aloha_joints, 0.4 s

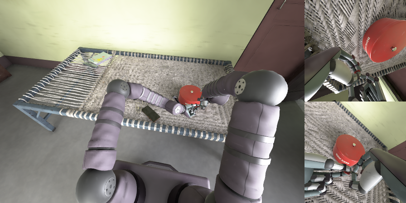R joints -19 42 -26 102 18 2 -24, 655 -241 551, 0 0 -100, 100 7 0, 0, tips 17 31 121, 17 50 123, 7 38 66, -9 36 58, -23 35 52. L joints 4 70 22 91 144 8 -28, 649 -212 554, 53 -85 0, -1 0 100, 0, tips 15 -36 139, 24 -47 141, 7 -48 140, -9 -35 59, -22 -34 53. Torso joints 225. Camera 49 13 1264, 63 12 -77, 18 -98 0
[0.068, 1.224, 0.391, 1.582, 2.516, 0.145, -0.482, 0.00, 0.015, -0.036, 0.139, 0.024, -0.047, 0.141, 0.007, -0.048, 0.140, -0.009, -0.035, 0.059, -0.022, -0.034, 0.053, -0.324, 0.737, -0.447, 1.781, 0.309, 0.028, -0.414, 0.00, 0.017, 0.031, 0.121, 0.017, 0.050, 0.123, 0.007, 0.038, 0.066, -0.009, 0.036, 0.058, -0.023, 0.035, 0.052, 0.225]

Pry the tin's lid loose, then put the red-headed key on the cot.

[0.069, 1.224, 0.392, 1.583, 2.515, 0.145, -0.483, 0.00, 0.016, -0.047, 0.136, 0.022, -0.041, 0.138, 0.006, -0.042, 0.137, -0.009, -0.037, 0.057, -0.023, -0.035, 0.052, -0.323, 0.737, -0.446, 1.781, 0.309, 0.028, -0.415, 0.03, 0.016, 0.026, 0.122, 0.016, 0.055, 0.123, 0.007, 0.038, 0.066, -0.009, 0.036, 0.058, -0.023, 0.035, 0.052, 0.225]
